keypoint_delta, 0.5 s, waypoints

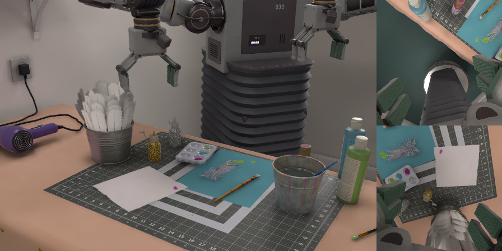R -98 299 1077, 0 100 1, -93 0 -37, 112. L 359 256 1207, 0 100 0, -95 0 -32, 112. Camera 534, 0 35 94, 100 0 0

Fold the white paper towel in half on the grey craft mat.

R489574437443501497553500503 L500500499499499500499500500
